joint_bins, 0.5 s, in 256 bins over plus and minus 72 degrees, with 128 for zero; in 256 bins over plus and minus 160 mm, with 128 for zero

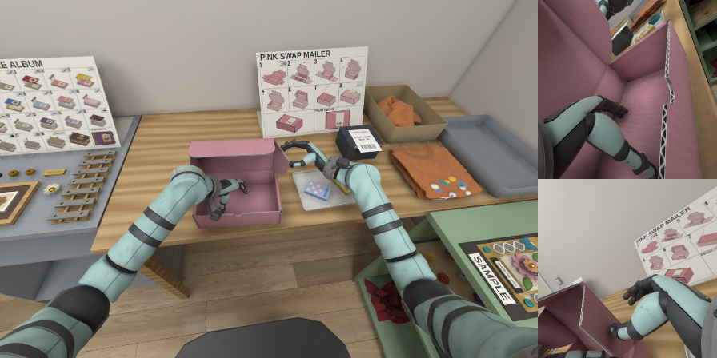R joints 23 22 -3 93 99 -49 34, 559 -127 925, 9 98 -17, 99 -7 9, 41, tips 11 14 104, 18 68 105, 3 68 105. L joints 38 19 -31 93 58 -79 19, 517 33 792, 3 -2 -100, -68 73 -4, 81, tips 13 11 103, 18 -88 105, 3 -89 105. Torso joints 230. Base. Head -8 43. Camera 143 -13 1349, 62 -10 -78, -14 -99 2

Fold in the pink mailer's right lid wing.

136 128 119 129 107 130 159 151 130 125 128 128 128 128 128 128 128 128 128 128 128 128 128 128 235 128 127 128 128 128 128 128 128 128 128 128 128 128 128 128
